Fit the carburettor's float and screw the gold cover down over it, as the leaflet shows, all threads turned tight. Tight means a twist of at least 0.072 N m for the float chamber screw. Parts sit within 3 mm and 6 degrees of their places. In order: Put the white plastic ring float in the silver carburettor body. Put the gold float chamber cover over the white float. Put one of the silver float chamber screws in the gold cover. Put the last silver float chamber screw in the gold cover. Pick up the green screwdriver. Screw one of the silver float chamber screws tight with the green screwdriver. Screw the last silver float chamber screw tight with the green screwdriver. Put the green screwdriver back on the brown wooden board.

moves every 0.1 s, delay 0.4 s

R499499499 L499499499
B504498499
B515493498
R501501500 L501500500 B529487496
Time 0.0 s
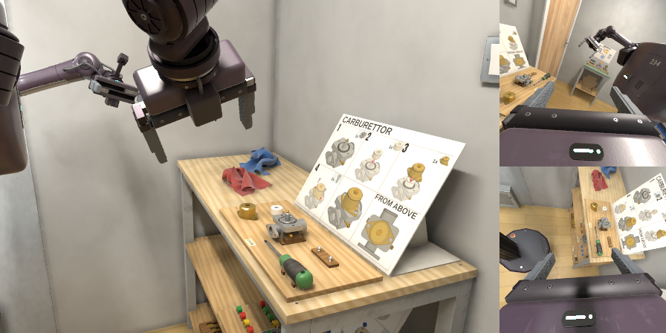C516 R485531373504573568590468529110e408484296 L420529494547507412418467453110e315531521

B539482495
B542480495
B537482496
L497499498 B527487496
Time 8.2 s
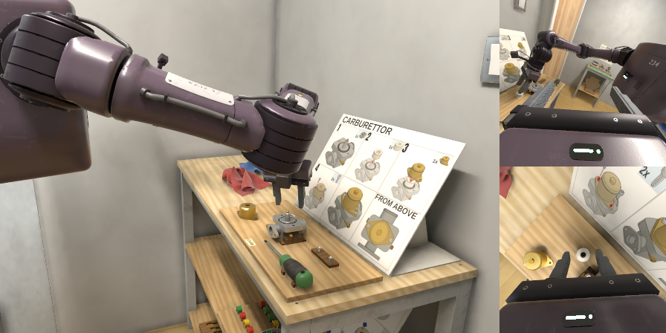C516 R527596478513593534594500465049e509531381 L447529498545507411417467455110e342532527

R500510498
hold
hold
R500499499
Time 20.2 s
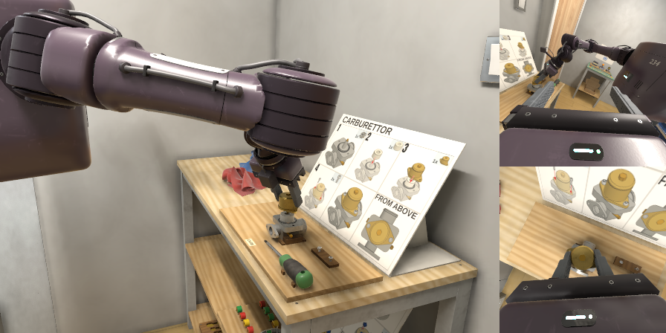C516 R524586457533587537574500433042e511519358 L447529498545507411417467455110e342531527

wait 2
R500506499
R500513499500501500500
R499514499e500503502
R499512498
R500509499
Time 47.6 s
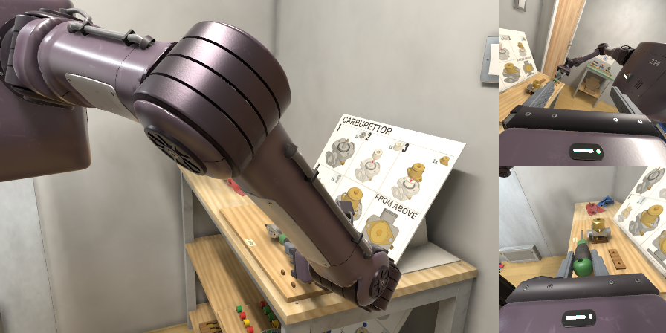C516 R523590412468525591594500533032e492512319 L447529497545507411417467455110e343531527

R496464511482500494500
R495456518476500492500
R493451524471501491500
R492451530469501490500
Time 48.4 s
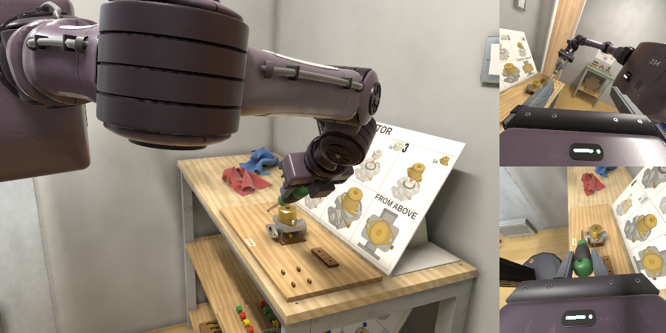C516 R521563422478569569595500531032e486506314 L447529497545507411417467455110e343531527

R496483540479504494500e512448585
R498488539480504494500e496448586
R500491537481504494500e485458586
R502495536483504495500e477471584
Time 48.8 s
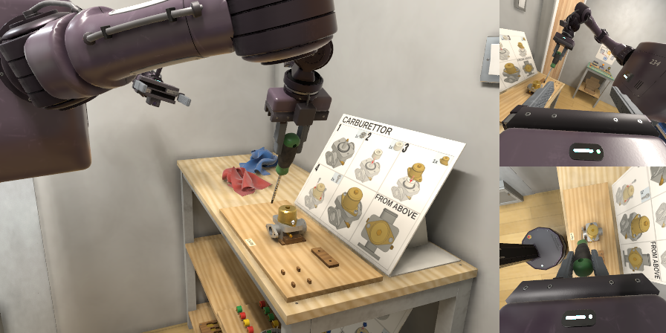C516 R519548438490594533596501528032e505492339 L448529498545507411417467455110e343532527

R502501532486504496500e472481577
R502508524489503497500e474493562
R502513514493502498500e482501542
R501512505e492503520
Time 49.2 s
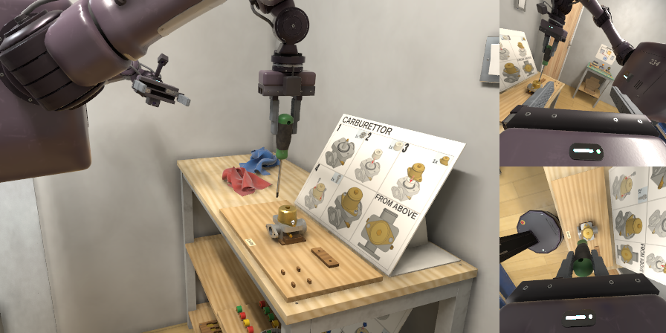C516 R519544455498600503598501521032e505471376 L447529498545507411417467455110e342532527

R500508499e498503506
hold
R499500498
hold
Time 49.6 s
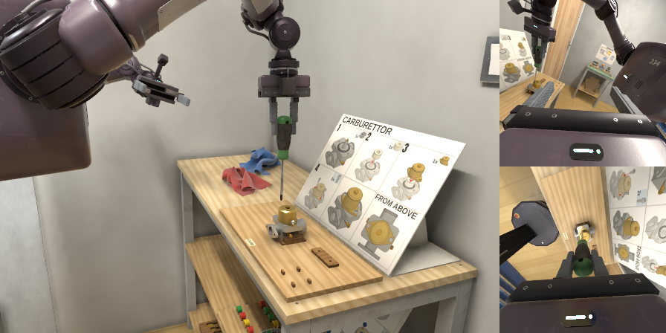C516 R520548465502599488599500517032e495466402 L447529498545507411417467455110e342532527

hold
hold
hold
R500500496
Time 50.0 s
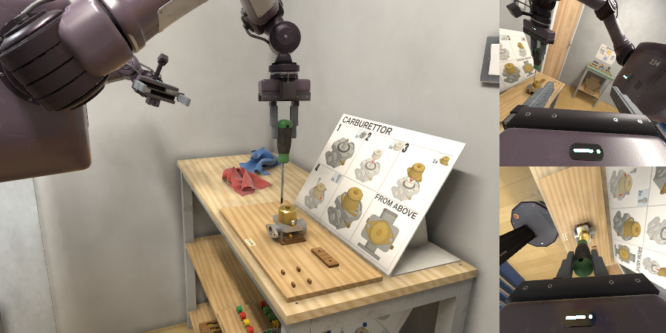C516 R520549465502599488599500517032e495466403 L447529498545507411417467455110e342532527

R500500495
hold
hold
R499499499
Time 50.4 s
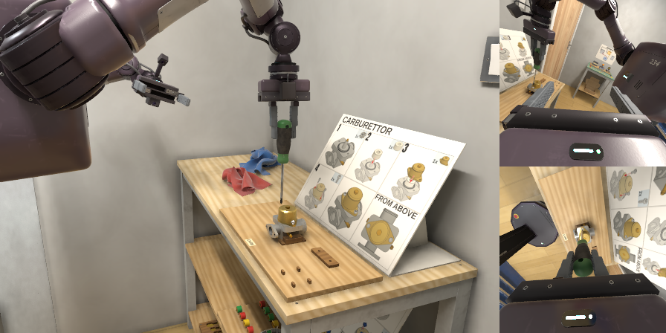C516 R520550465502599488599500517032e495466403 L447529498545507411417467455110e342532527

hold
hold
hold
hold
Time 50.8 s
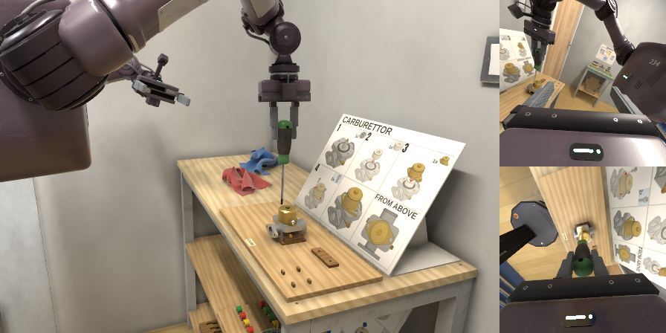C516 R520550464502599488599500517032e495466402 L447529498545507411417467455110e342532527

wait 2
R499503498
R500507498e499501504
R500509498e498500504
R500508498e498501504
R499507498
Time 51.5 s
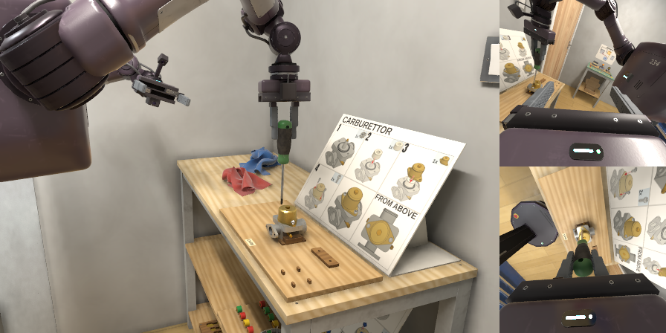C516 R520550465502599488599500517032e495466402 L447529498545507411417467455110e342532527

R499504498
R499502498
hold
hold
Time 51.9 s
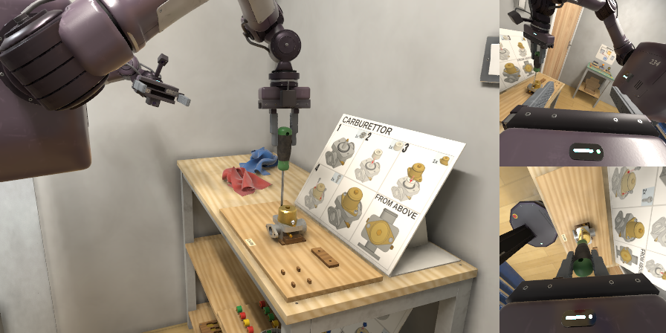C516 R520554464502599488599500517032e495466403 L447529498546507411417467455110e342532527

R500501498500523500500e499503506
R501501498500546500500e499504507
R501501498500554500500e503507504
R501501498500555500500e505507499
R501501497500555500500e506505494
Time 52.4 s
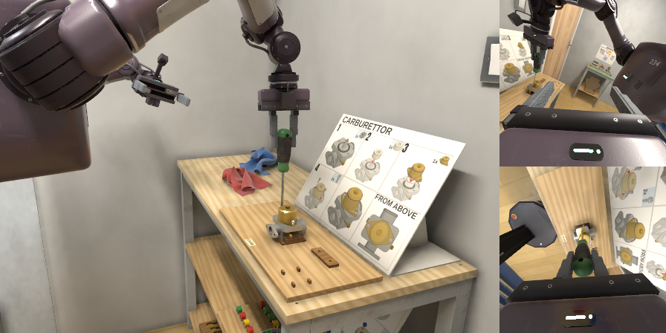C516 R520555464502599488599500517032e495467402 L447529498545507411417467455110e342532527

R501501497501555500500e509506490
R501501496501555500500e511507486
R501501496500554500500e511508484
R500501497500555500500e511507483
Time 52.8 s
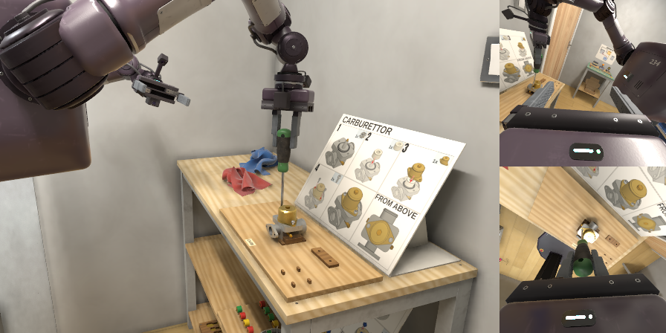C516 R521555464494599490583499445032e496468403 L447529498545507411417467455110e342532527

R500501497500555500500e510506482
R499501496500555500500
R499501496500555500500e508507482
R499501497500555500500e506505485
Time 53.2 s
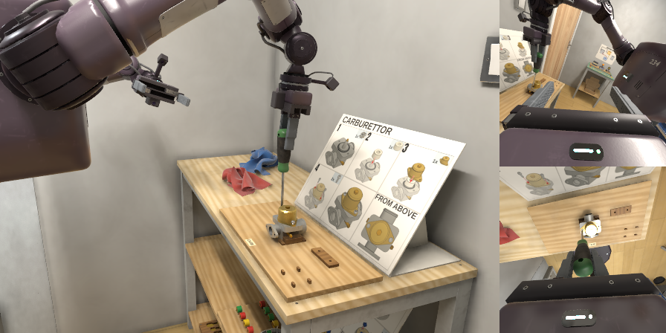C516 R521555464488599498515500401032e500470396 L447529498545507411417467455110e342532527

R499501497500555500500e505506489
R499501497500555500500e502502493
R499501498500555500500
R498501498499555500500e500499502
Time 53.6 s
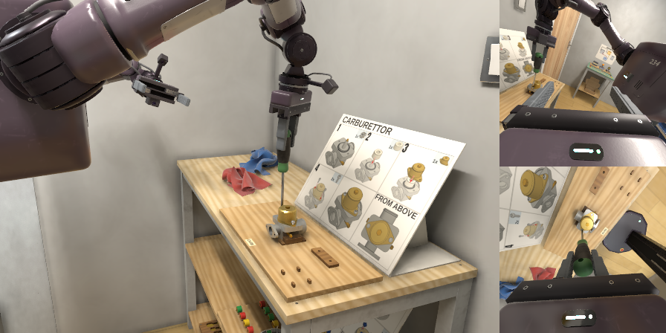C516 R521555463491599508437500422032e505472386 L447529498545507411417467455110e342532527

R499501498500555501500e497495505
R499501498500554500500e495494509
R498501499499554500500
R498501499499554500500e496498517
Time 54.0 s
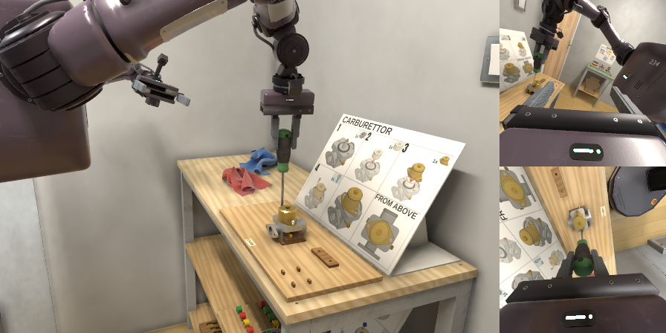C516 R520555463498599512401500485032e506474382 L447529498545507411417467455110e342532527

R499501499500551501500
R499501498500532501500
hold
hold
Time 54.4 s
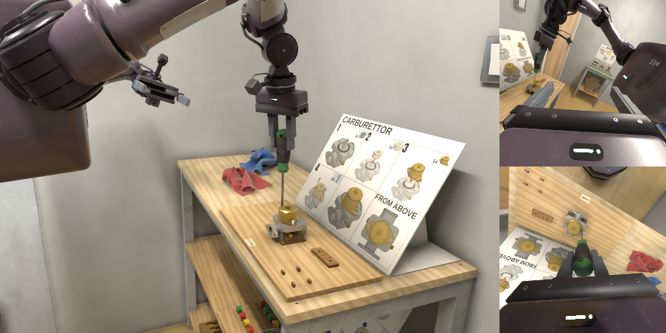C516 R520555463509599509429500571032e505472384 L447529498545507411417467455110e342532527

hold
R499499498499494500500
R500497498499485500500
R500497497500468500500
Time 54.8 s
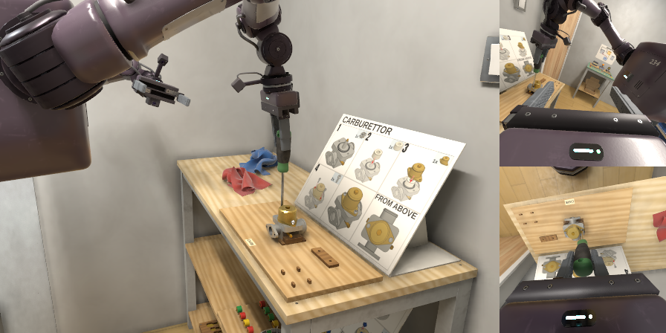C516 R519555463512599504471500596032e504472388 L447529498545507411417467455110e342532527

R501498497500452500500e499494491
R501499497500445500500
R501499497500444500500e497493495
R501499498500444500500
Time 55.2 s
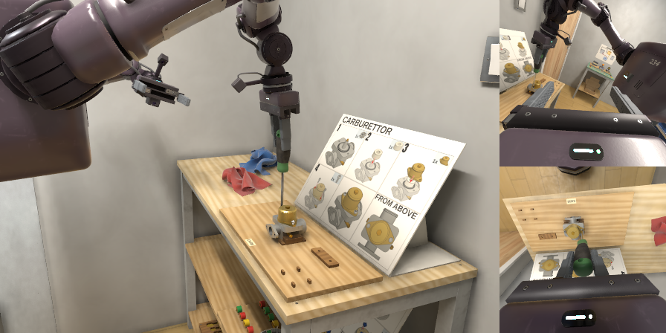C516 R519555463511599505461500592032e504472387 L447529498545507411417467455110e342532527

R502499498500444500500
R501499499500444499500e493491509
R501499499500444499500
R501499499500444500500e489489518
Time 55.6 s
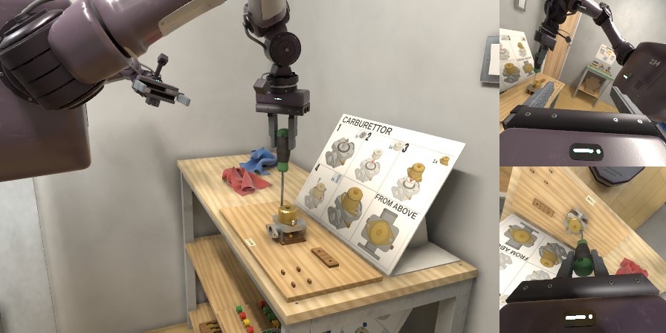C516 R520554463505599511412500547032e504469382 L447529498545507411417467455110e342532527

R501499500500444500500
R501499500500445499500
R501499500500446500500
R500499500501446500500e494503522
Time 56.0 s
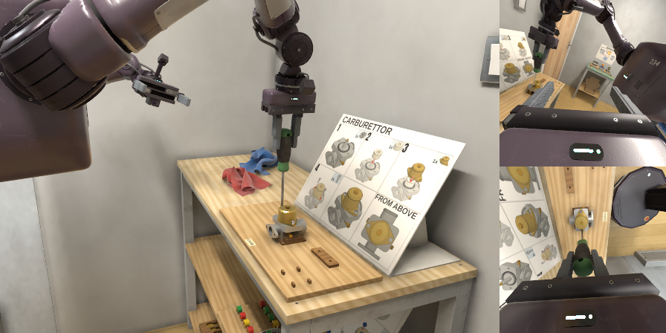C516 R521554463494599510411500454032e501466384 L447529498545507411417467455110e342532527

R499499500501446500500e499510519
R499500499500445500500e499511520
R499500500500444500500e497509520
R498500500500444500500e494506518
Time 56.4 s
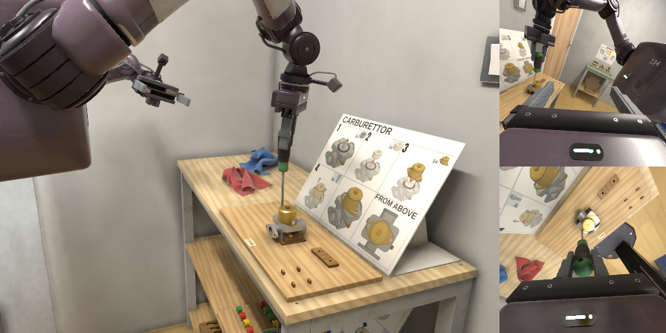C516 R521554463488599502476499403032e495461394 L447529498545507411417467455110e342532527

R498499499500444500500e491500514
R498499499500443500500e492498510
R498499499500444500500e494497506
R498500498500444500500e497497501
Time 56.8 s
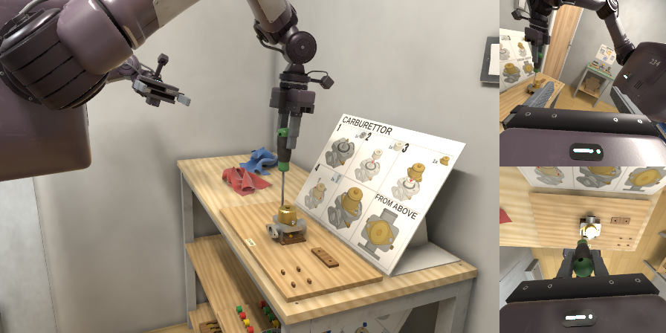C516 R521554464490599493557500418032e495464401 L447529498545507411417467455110e342531527

R498500498500445501500e501499497
R498501498500464501500
R499502498500490501500
R500501498500510501500
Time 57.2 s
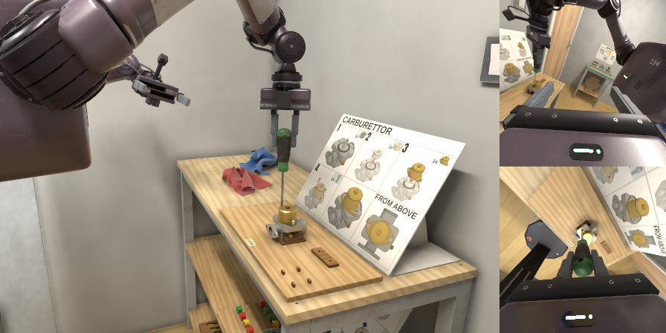C516 R520554465499599488599499490032e492463404 L447529498545507411417467455110e342532527

R500501498500522500500
R500501498500536500500
R501501498500548500500
R501501498500554500500e507513503
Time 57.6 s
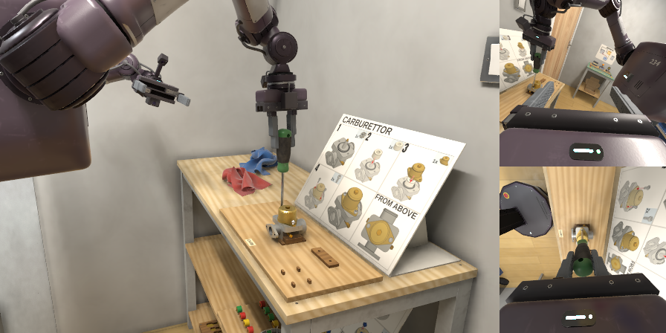C516 R520555464505599489591500541032e492462403 L447529498545507411417467455110e342532527

R501501498501555500500e506509499
R501501497501555500500e506505495
R501501497500555500500
R501501497500556500500e511507488
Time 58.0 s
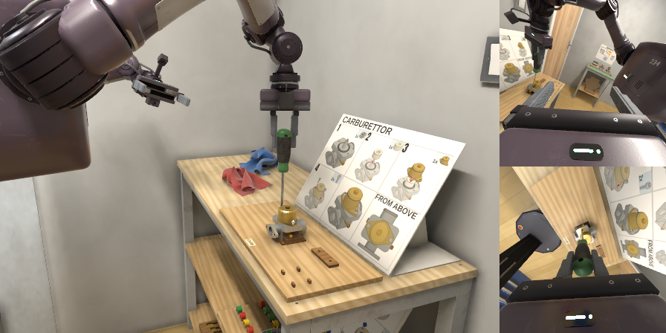C516 R520555464499599487600500490032e495466404 L447529498546507411417467455110e342532527

R500501497500555500500
R500501496500555500500e512509481
R500501496501555500500e511507480
R499501497500554500500e511509481
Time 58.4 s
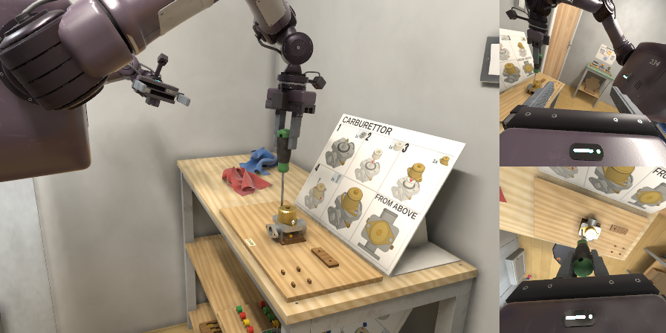C516 R521555464490599492559500419032e498469401 L447529498545507411417467455110e342532527

R499501497500553500500
R499501497500552500500e506505485
R499501497500552500500
R498501498500553500500e503503491
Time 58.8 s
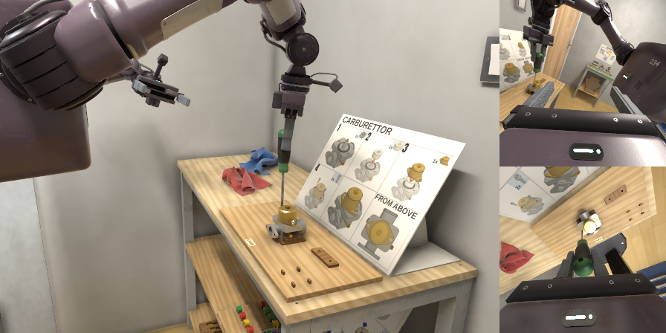C516 R521555463488599502479500402032e503472391 L447529498545507411417467455110e342532527

R499501498500554500500e501500495
R499501498500554500500e498496500
R498501498500555500500e497495504
R498501499499555500500e496494508
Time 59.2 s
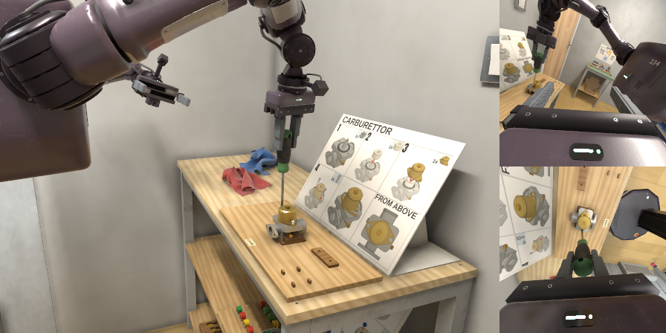C516 R521555463493599510415500448032e506475383 L447529498545507411417467455110e342532527

R498501499499555500500
R498501499500555500500e495496515
R499501499500554500500
R499501499500540501500
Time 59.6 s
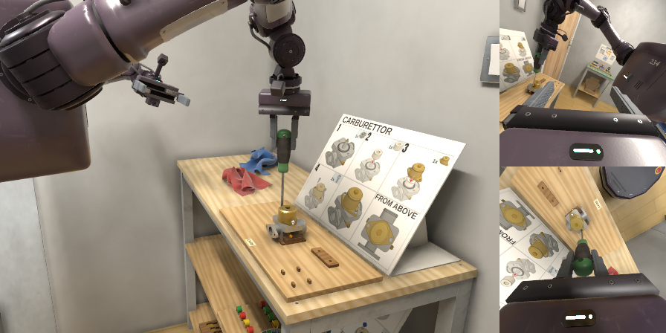C516 R520555463502599512402500518032e506473381 L447529498545507411417467455110e342532527

R499501498500518501500
hold
hold
R499501498500498500500
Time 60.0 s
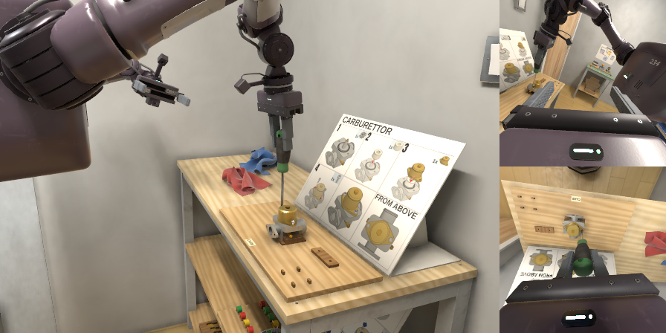C516 R520555463511599505457500590032e504472387 L447529498545507411417467455110e342532527

R499499498499493500500e496494502
R500498498499485500500e494488500
R500497497500468500500
R501497497500452500500
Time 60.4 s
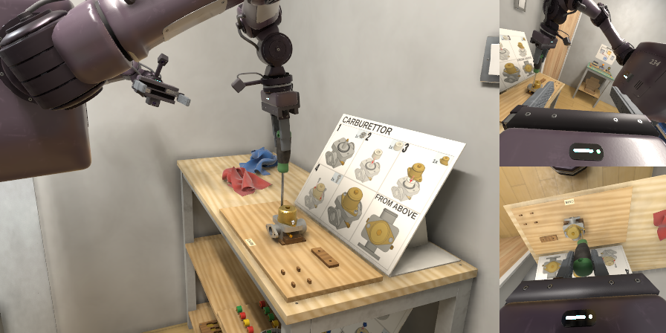C516 R520555463512599504472499596032e505473388 L447529498545507411417467455110e342532527

R501499497500445500500
R501499497500444500500
R501499498500444500500e495493500
R501499499500444500500
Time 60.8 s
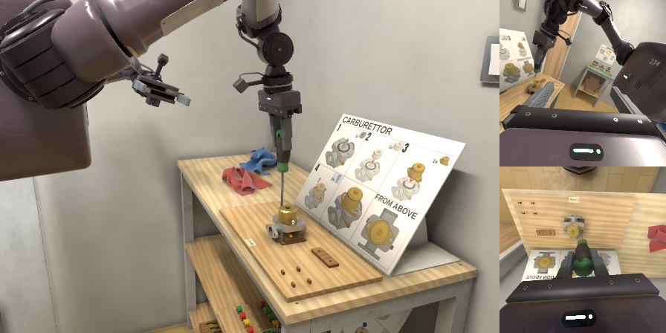C516 R520554463510599507447500585032e503470386 L447529498545507411417467455110e342531527

R501499499500444500500
R501499499500444499500e491490514
R501499499500444499500
R501499499500444499500e486489522
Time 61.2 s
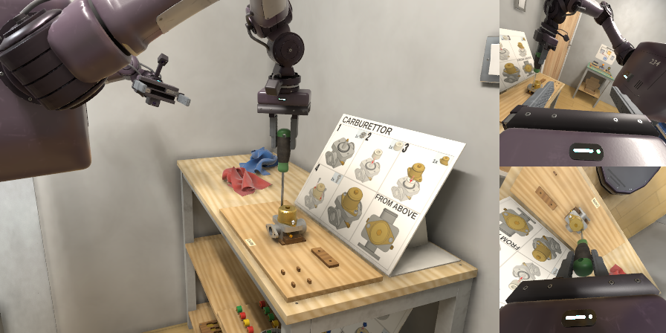C516 R520554463501599512401499516032e503467382 L447529498545507411417467455110e342532527

R501499500500444500500
R501499500500446500500e492499523
R500499500501447499500e498507520
R500500499501446500500e500511520
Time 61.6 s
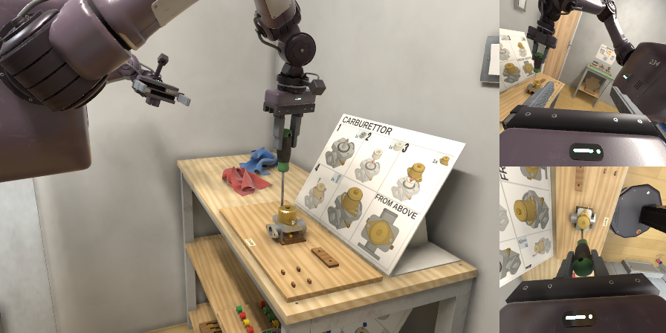C516 R521554463492599509423499436032e499463386 L447529498545507411417467455110e342532527

R499500499500445500500e500513521
R498500500500444500500e497509521
R498500500500444500500e493504519
R498500499500444500500e492500515
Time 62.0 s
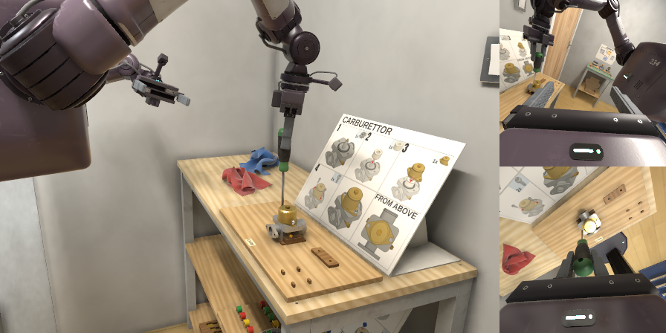C516 R521554464488599500496500400032e495462395 L447529498546507411417467455110e342532527

R498499499500443500500e492497510
R498499498501443500500e494496505
R498499498500444500500e497498501
R498499498500445500500e501500498
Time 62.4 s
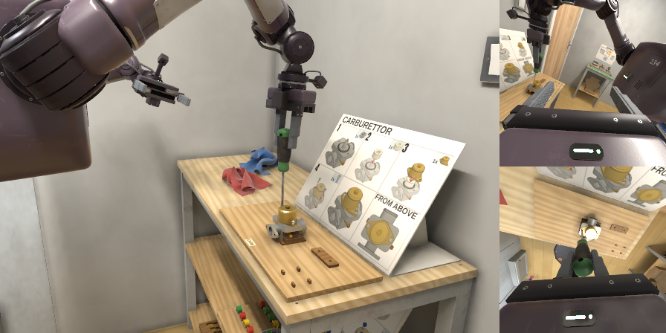C516 R521554464492599491573500431032e494464402 L447529498545507411417467455110e342532527

R499501498500465501500
R499502498500490501500
R500501499500509500500
R500501499500522500500
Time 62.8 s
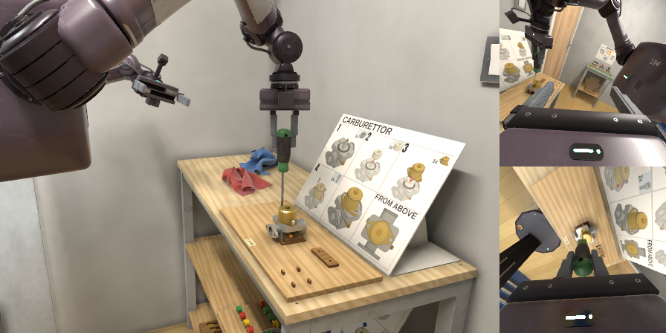C516 R520554464501599488600499501032e491462404 L447529498545507411417467455110e342532527

R501501499500536500500
R501501498501548500500e507513505
R501501498501554500500e507511501
R501501497501555500500e508510499
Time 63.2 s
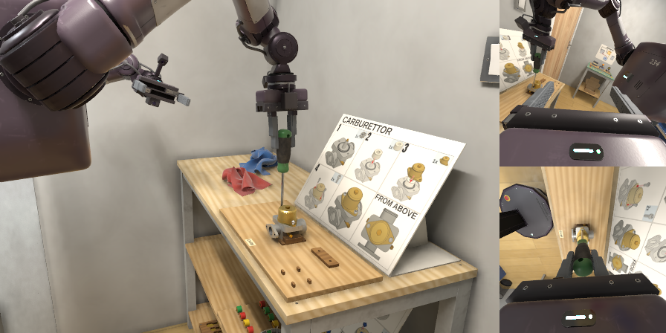C516 R520555464505599488594500535032e492463403 L447529498545507411417467455110e342532527

R501501497500555500500e508507495
R501501498500556500500
R500501497500555500500e510506487
R500501497501555500500
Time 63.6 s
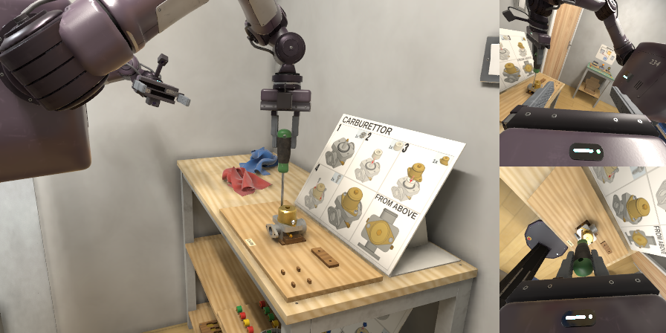C516 R521555464496599488595500469032e495467404 L447529498546507411417467455110e342532527

R500501497500554499500
R500501497500553500500e510508482
R500501497500553500500
R499501497500554500500e510510481
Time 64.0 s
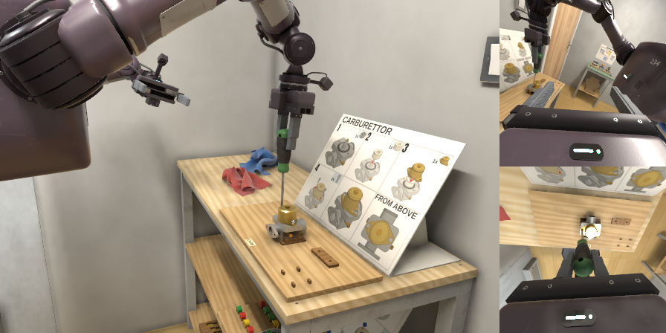C516 R521555464488599494540500409032e499470399 L447529498545507411417467455110e342531527

R499501497500554500500e508507482
R499501497500553500500e505503486
R499501497500553500500
R499501498500554500500e501500494
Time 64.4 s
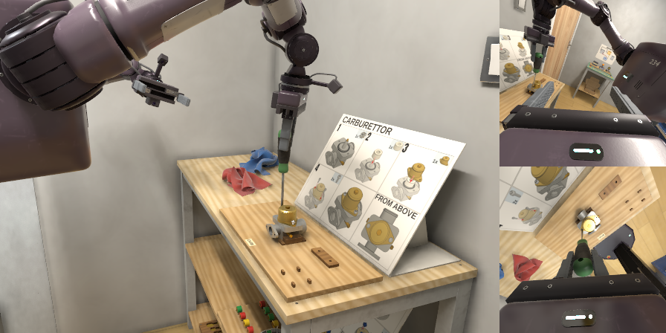C516 R521555463488599503470499405032e504473390 L447529498545507411417467455110e342532527

R498501498500554500500e496492499
R498501498500555500500e496494503
R498501499500555500500e496494508
R499501499499555500500
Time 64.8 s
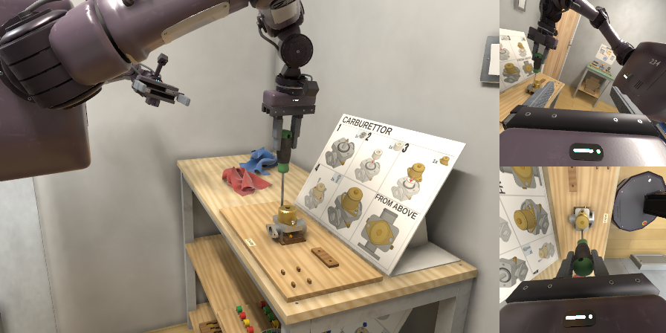C516 R521555463494599511410500457032e507476382 L447529498545507411417467455110e342531527

R499501499500555500500e497499516
R499501499500554500500e494497517
R499501499500540500500
R499501498500518500500
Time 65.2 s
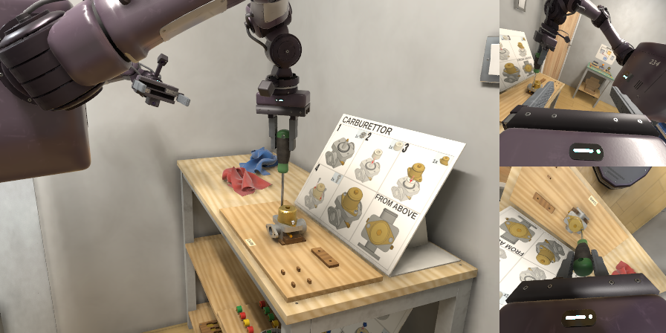C516 R520555463505599512408500538032e505473382 L447529498545507411417467455110e342532527

hold
hold
R500500498500498501500
R500499498500494501500
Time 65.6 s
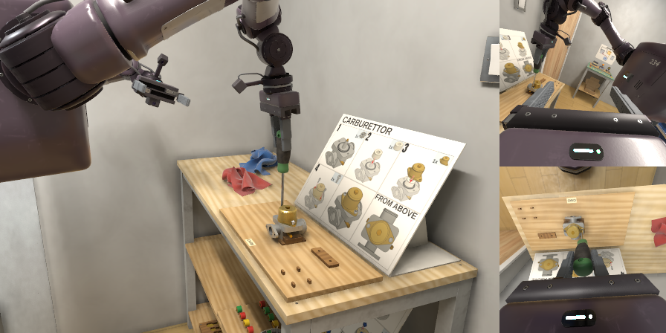C516 R520555463512599504468500595032e504472388 L447529498545507411417467455110e342532527

R499498498500486500500e496491500
R499497498500468500500
R500497497500451500500
R501499497500445500500
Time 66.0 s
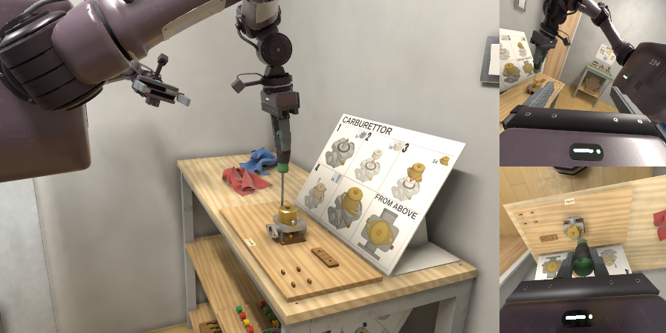C516 R520555463512599504471500596032e504472388 L447529498545507411417467455110e342532527

R501499497500444500500
R501499498500444500500e496493499
R502499499500444500500
R501499499500444499500
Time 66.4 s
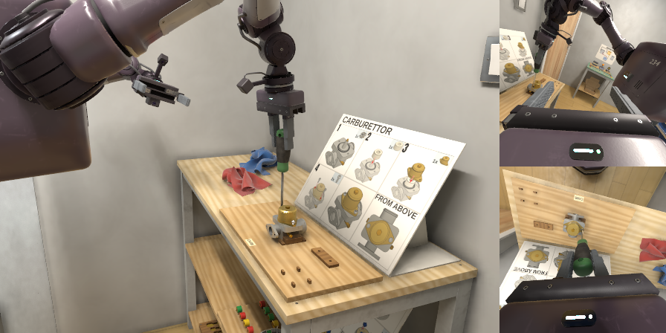C516 R520554463509599509431500572032e503469384 L447529498545507411417467455110e342532527

R500499499500444499500e491490513
R501499499500444500500
R501499499500444500500
R501499500500444500500
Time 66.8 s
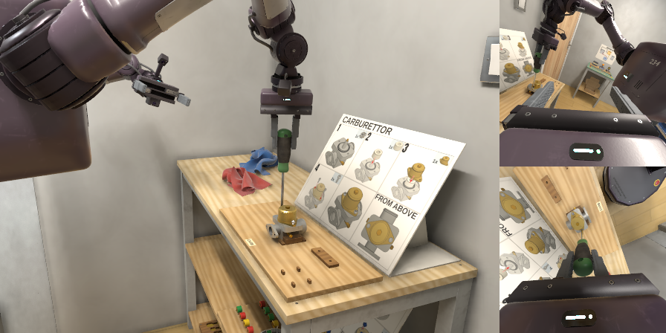C516 R520554463499599512400499495032e502467382 L447529498545507411417467455110e342532527

R500499500500446500500e489497523
R500500500501447500500e495505521
R500500499501446500500e499511520
R499500499500445500500e501514520
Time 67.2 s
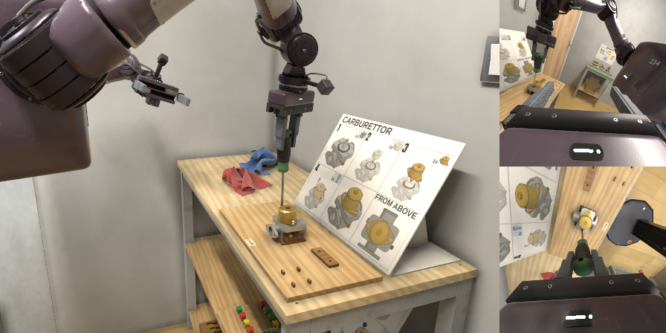C516 R521554463490599507439499421032e498462389 L447529498545507411417467455110e342531527

R498499500500444500500e497509520
R498499499500444500500e492502518
R498500499500443500500e492500514
R498499499500443500500
